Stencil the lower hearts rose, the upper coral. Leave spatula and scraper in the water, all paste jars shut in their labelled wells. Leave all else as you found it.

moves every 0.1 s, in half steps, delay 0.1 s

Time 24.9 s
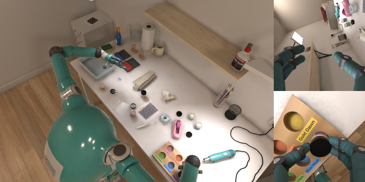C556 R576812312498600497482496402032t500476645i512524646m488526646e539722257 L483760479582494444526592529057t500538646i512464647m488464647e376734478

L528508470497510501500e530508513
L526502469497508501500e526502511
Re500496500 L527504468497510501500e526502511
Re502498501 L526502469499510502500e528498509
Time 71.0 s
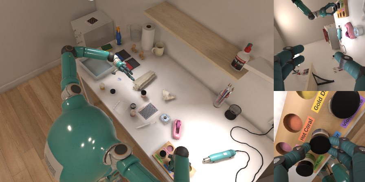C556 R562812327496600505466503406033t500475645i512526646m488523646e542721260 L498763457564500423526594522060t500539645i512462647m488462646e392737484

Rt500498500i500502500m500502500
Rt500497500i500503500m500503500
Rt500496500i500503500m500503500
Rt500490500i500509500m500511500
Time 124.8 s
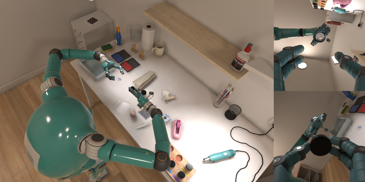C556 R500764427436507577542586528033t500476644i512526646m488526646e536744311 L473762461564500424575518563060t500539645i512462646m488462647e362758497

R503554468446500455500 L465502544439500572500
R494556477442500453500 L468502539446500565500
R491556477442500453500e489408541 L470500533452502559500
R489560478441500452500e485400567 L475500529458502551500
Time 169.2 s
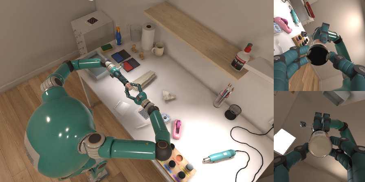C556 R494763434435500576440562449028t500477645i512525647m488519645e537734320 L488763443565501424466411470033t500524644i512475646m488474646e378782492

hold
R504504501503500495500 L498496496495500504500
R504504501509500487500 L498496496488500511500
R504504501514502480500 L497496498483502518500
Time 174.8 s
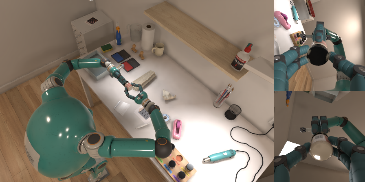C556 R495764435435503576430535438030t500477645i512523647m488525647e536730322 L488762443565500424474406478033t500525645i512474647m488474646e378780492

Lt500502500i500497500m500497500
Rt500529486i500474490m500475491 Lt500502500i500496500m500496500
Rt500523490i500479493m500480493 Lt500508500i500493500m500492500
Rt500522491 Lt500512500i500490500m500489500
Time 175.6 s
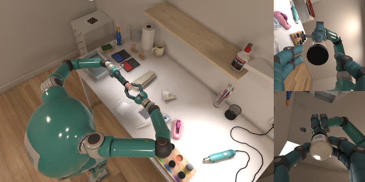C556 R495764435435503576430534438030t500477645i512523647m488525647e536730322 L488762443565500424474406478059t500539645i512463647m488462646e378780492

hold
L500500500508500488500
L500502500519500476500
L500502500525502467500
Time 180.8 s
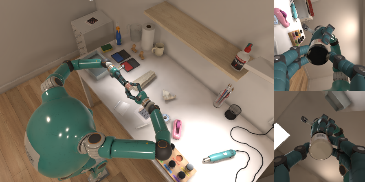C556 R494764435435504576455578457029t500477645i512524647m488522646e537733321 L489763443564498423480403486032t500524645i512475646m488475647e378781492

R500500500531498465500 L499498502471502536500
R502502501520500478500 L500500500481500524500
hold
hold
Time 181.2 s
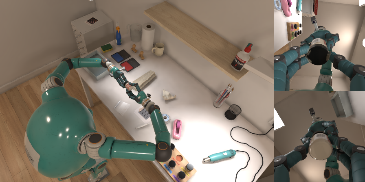C556 R494764435435504576473592472029t500477645i512524647m488522645e537736320 L489763443564499423502400503032t500524645i512475646m488475647e378777494

hold
Rt500517494i500485496m500488497
Rt500499500i500499500m500499500
R501500498500500500500t500499500i500501500m500501500
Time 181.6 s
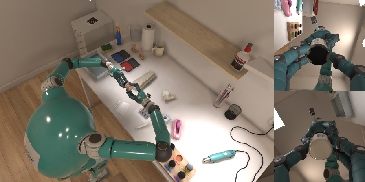C556 R494764435435504576473592472030t500476645i512524647m488523646e537736320 L489763443564499423502400503032t500524645i512475646m488475647e378777494

Rt500498500i500503500m500503500 Lm500528489
Rt500498500i500504500m500504500
Rt500493499i500508499m500508500
Rt500486499i500513499m500517500
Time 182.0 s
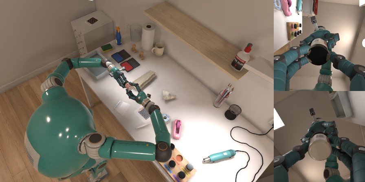C556 R495764435435504576473592472037t500472646i512527647m488526646e537736319 L488763443564498423501400503032t500524645i512475646m488475647e378778494

Rt500488500i500511500m500512501
Rt500493500
Rm500501500
hold
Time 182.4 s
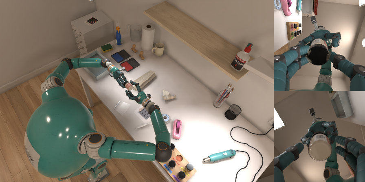C556 R495764435435504576473592472062t500460645i512539647m488539647e537736319 L488763443564498423501400503032t500524645i512475646m488475647e378778494

hold
L489500512
L470498533
L474506545522504493500
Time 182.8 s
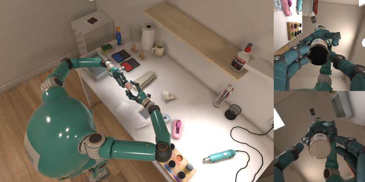C556 R495764435435503576473592472062t500460645i512539647m488539646e537736319 L487763445564498423501400503032t500524645i512475646m488475647e377778494

L502520540556512482500
L531530529583520475500e556442521
L548534518597524472500
L554536513600532471500
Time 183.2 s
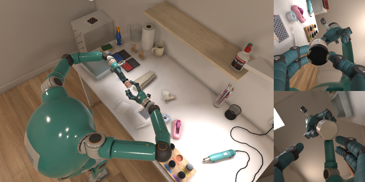C556 R495764435435504576473592472062t500460645i512539647m488539646e537736319 L488768453557526422485410459032t500524645i512475646m488475647e380770497

L558538508599542473500
R510500490 L558538508594550477500
R527498468 L559538509590558482500
R546504444507498486500 L559538506586568488500
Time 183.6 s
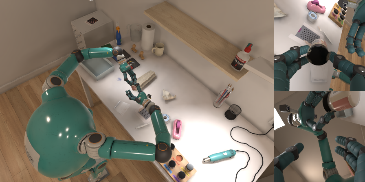C556 R496764433435503576473592472062t500460645i512539647m488539646e537736319 L501778455543567440450462422032t500524645i512475646m488475647e401759497

R561518428524496458500e486484442 L560538505580576497500
R567532427538492434500e486492447 L559540506573580504500
R562544438546488415500e488500458 L559540506566586509500
R559556463549484407500e496510485 L554546506559582514500
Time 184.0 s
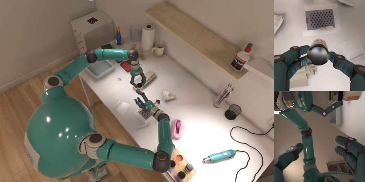C556 R509769419434512575509599492062t500460645i512539647m488539646e534734307 L513787458517594470411501454032t500524645i512475646m488475647e427748486

R563566493547478404500e505520513 L547552503551570513500
R562580519544476401500e512528535 L530566502539548507500
R559594538541478402500e514536546 L514580500523524501500t500470486m500528488
R543590544535490417500e507550525 L503576499510510500500
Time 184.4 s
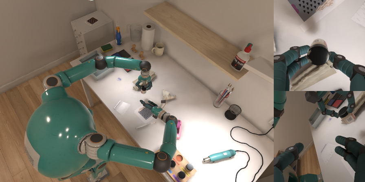C556 R521782417437529572564572526062t500460645i512539647m488539646e535738308 L521797459502600499400502496032t500524645i512475646m488475647e446744469

R521568536531510441500 L501544498504502498500
R504558527528522459500 L499524497
R497556525525524467500 L499520497
R493564534526526469500 L500522500
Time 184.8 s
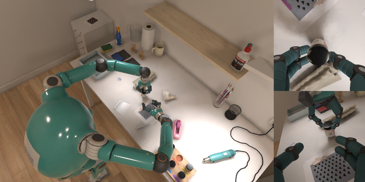C556 R527801426460537584591522534062t500460645i512539647m488539646e535749310 L521809459502600504400502500032t500525645i512475646m488475646e447749467

R489572544528532470500 L499522502
R490562546522526479500 L500516500
R493544546511514491500e473588525
R495528535
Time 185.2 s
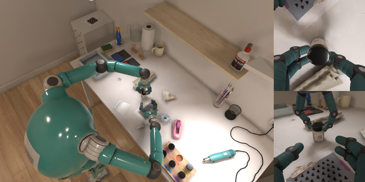C556 R526814436482527595598500518062t500460645i512539647m488539646e529775307 L521813459502600504400502500032t500525645i512475646m488476646e446751467

L500506500500500500500
hold
R498500499
hold
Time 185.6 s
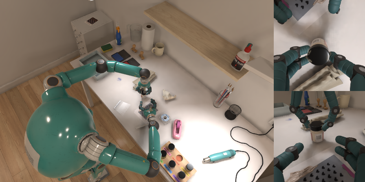C556 R526816439483526595599500517062t500460645i512539647m488539646e527781311 L522813459503600504400503500032t500525645i512475646m488476646e446751467

R496506517
R489512541e496520538
R484516559e493528553
R484516566e491528562
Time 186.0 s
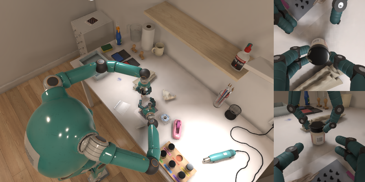C556 R524818445483526595598500517062t500460645i512539647m488539646e527783315 L522813459503600504400503500032t500525645i512475646m488476646e446751467

R485516560
R489514548
R494510530
Re493512510
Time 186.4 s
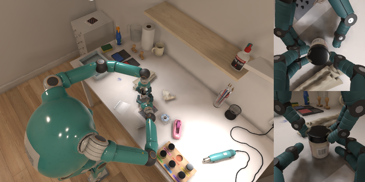C556 R521821457483526595598500518062t500460645i512539647m488539646e525788327 L522813459503600504400503500032t500525645i512475646m488476646e446751467

R502500501
hold
hold
hold
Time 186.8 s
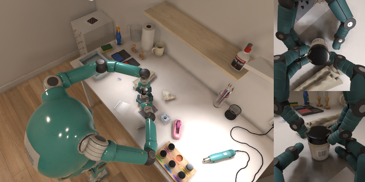C556 R521821457483526595598500517062t500460645i512539647m488539646e524789328 L522813459503600504400503500032t500525645i512475646m488476646e446751467

Rt500505500i500495500m500495500
hold
Rt500505500i500495499m500495500
Rt500505500i500495500m500495500
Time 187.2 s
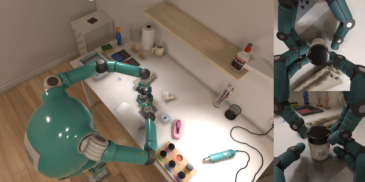C556 R521821457483526595598500517055t500464645i512536647m488535646e524789328 L522813459503600504400503500032t500525645i512475646m488476646e446751467

Rt500505500i500495500m500495500
Rt500505500i500495500m500495500
Rt500505500i500495500m500495500
Rt500505500i500495500m500495500
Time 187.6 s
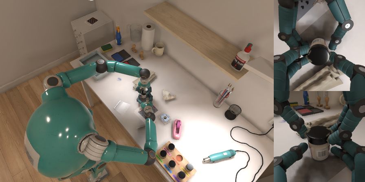C556 R521821457483526595598500517044t500469645i512530647m488530647e524789328 L522813459503600504400503500032t500525645i512475646m488476646e446751467

Rt500505500i500495500m500495500
Rt500505500i500495500m500495500
Rt500499500i500495500m500499500
Rt500499500i500494500
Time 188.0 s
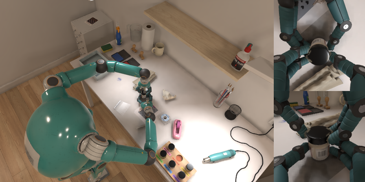C556 R521821457483526595598500517036t500473646i512527647m488526647e524789328 L522813459503600504400503500032t500525645i512475646m488476646e446751467

Rt500502499i500498499m500499499
Rt500516495i500490497m500489497
Rt500528489i500481493m500480493
Rt500533485i500474490m500474491
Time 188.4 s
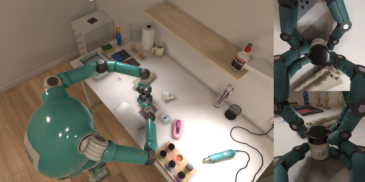C556 R521821457483526595598500517034t500474645i512525647m488525646e524789328 L522813459503600504400503500032t500525645i512475646m488476646e446751467

hold
Ri500474490
hold
hold
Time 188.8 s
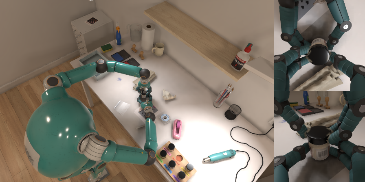C556 R521821457483526595598500517032t500476645i512525647m488524646e524789328 L522813459503600504400503500032t500525645i512475646m488476646e446751467

L498502499500460500500
L498500499500420500500
L501498498502404501500
L501498498502402501500
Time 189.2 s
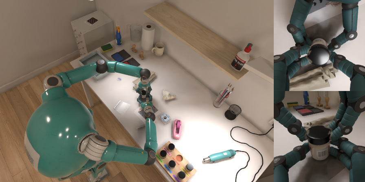C556 R521821457483526595598500518031t500476645i512524647m488524646e524789328 L522813459501600504407503463032t500525645i512476646m488476646e447751467

L500498500501402498500t500469486i500525492
L500498500501400498500
L500498500500400500500
L501498498500402500500
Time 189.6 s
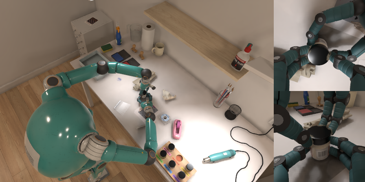C556 R521821457483526595598500518031t500476645i512524647m488524646e524789328 L522812459498600504457503410032t500525645i512475646m488476646e449751464

L501498498502404501500
L500498500502402501500
L500498500500402500500
L500498500500402500500
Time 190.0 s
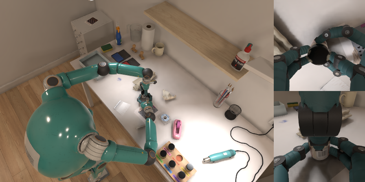C556 R521821457483526595598500518031t500476645i512524647m488524646e524789328 L522812459496600502519503402032t500525645i512475646m488476646e450752462

L500498500500402500500
L500498500500402500500
L500498500500402500500
L499498502500404500500
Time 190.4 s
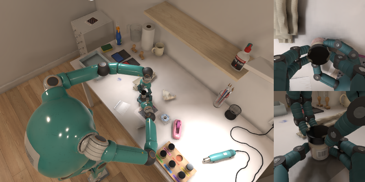C556 R521821457483526595598500518031t500476645i512524647m488524646e524789328 L522812459496600498585502447032t500525645i512475646m488476646e450752462

L499498502500404500500
L499498502502402501500
L499498502502402501500
L499498502500408500500
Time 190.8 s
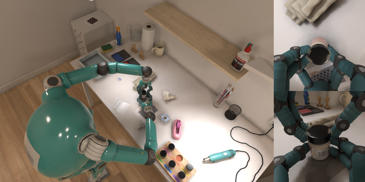C556 R521821457483526595598500518031t500476645i512524647m488524646e524789328 L522812459498600496598502517032t500525645i512475646m488476646e449753463

L500496500500442500500
L500492500
L500486500
L500484500500500500500
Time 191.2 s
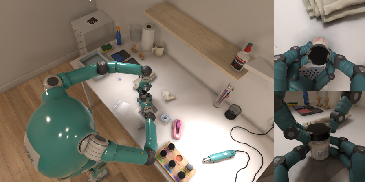C556 R521821457483526595598500517031t500476645i512524646m488524646e524789328 L522811459500600496587502550032t500525645i512475646m488476646e448753465

L500482500
L500480500
L500486500
hold
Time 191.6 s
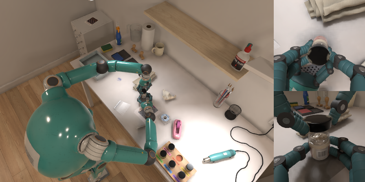C556 R521821457483526595598500517031t500476645i512524646m488524646e524789328 L522806459500600496587502550032t500525645i512475646m488476646e448751465

hold
Rt500526489i500480493m500480493
Rt500520494i500484496m500484496
Rt500497505i500504503m500506504
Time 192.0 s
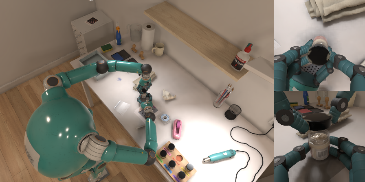C556 R521821457483526595598500517032t500476645i512524647m488524646e524789328 L522806459500600496587502550032t500525645i512475646m488476646e448750465

Rt500468506i500534504m500527505
Rt500455502i500541502m500539503
Rt500460497i500535498m500536498
Rt500478495i500522495m500524496
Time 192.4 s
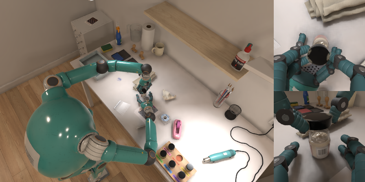C556 R521821457483526595598500517098t500441651i512558651m488554652e524789328 L522806459500600496587502550032t500525645i512475646m488476646e448750465

Rt500488496i500512496m500515496
Rt500493497
R499498497t500502499i500499499m500500499 L500496500
R504484481t500512499i500489499m500489499 L496476502500498500500
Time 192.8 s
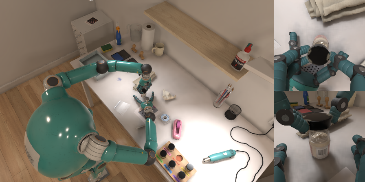C556 R521821457483526595598500517126t500425646i512573647m488573647e524789328 L522806459500600496587502550032t500525645i512475646m488476646e448750465

R508468460 L488456511500494500500
R510452436488500506500t500510499i500490499m500491499 L456458535502482501500e460494550
R511448420475502515500t500508500i500489500m500490500 L427474557504472501500
R513456431464506521500t500506500i500488500m500489500 L428488559504472501500
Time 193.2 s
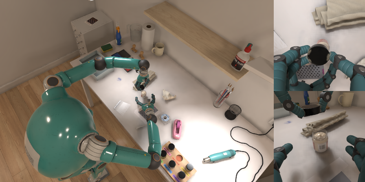C556 R522815449483529594598503517106t500438645i512561646m488561647e529779321 L518799462500600496583502555032t500525645i512475646m488476646e444748471

R509474448457506527500t500506500i500488500m500489500e532354500 L441494547502476501500
R513480456454506529500t500506500i500488497m500489499e514396505 L450494538502480501500
R512482450444508532500t500507500i500488492m500489495e505414506 L453494536502482501500
R514476441430514539500t500508500i500486486m500488490 L456492535502482501500
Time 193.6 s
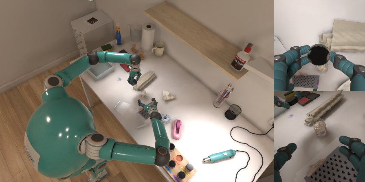C556 R525809436479553582597524509085t500446646i512546646m488548647e537749318 L504797473500600499571501570032t500525645i512475646m488476646e431749484

R513474431420526542500t500509498i500488487m500487485 L465496527502486501500
R514472427421542533500t500509494i500489492m500489488 L484498513
R514474427429554519500t500509491i500490497m500490494
R510478432439564504500t500510488i500494499m500491498 L501500498
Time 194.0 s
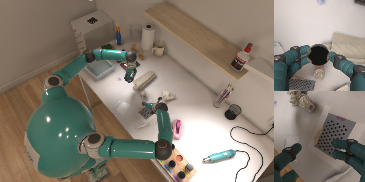C556 R528804418475586545582544463054t500458642i512528631m488530631e536731320 L497796479500600500564500577032t500525645i512475646m488476646e424749488

R507480440444568493500t500511489i500495499m500495499
R507482444447568488500t500509493i500498500m500496500e488446528
R508484450452562489500t500507497m500498500e489454534
R507488461464548492500t500506499i500499500e492470529
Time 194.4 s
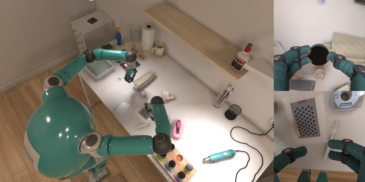C556 R531800404495599515552515416035t500471630i512523630m488523631e534718323 L497796479500600500564500576032t500525645i512475646m488476646e424749488

R505492475476532493500t500505500
R502498487486516495500t500505500
Rt500506499i500497499m500497499
Rt500500499i500499500m500499500
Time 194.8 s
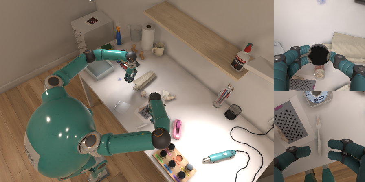C556 R532798399501600500534500406028t500477629i512522630m488522631e533714328 L497796479500600500565500576032t500525645i512475646m488476646e424749488

Rt500499500i500501500m500501500
R497502501t500498501
R488520497i500501500m500501500 Lt500469487i500526490
R474544492
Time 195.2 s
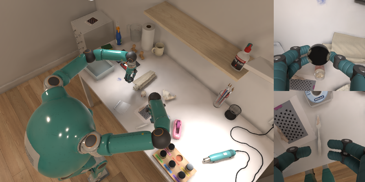C556 R531799399501600500534500406028t500477629i512522630m488522630e533714328 L497796479500600500565500576032t500525645i512475646m488476646e424749488

R459568489
R450584485500502500500
R456582487e507528525
R468572490e506526526
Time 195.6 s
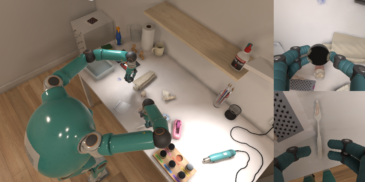C556 R522814396500600500533499406028t500477630i512522630m488522630e534719330 L497796479500600500564500576032t500525645i512476646m488476646e424749488

R483556496
R494544498
R500530500
R501520498
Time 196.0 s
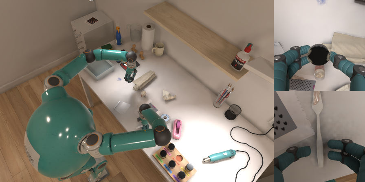C556 R519826395500600500533500406028t500477630i512522630m488522630e535724335 L497796479500600500564500576032t500525645i512476646m488476646e424749488

R500510500
hold
hold
hold
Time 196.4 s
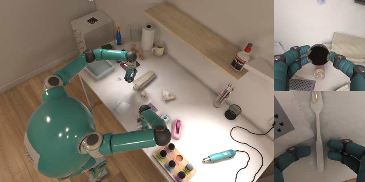C556 R519828395500600500533500406028t500477630i512522630m488522630e536726336 L497796479500600500564500576032t500525645i512476646m488476646e424749488

R501502498
R501504498
hold
hold
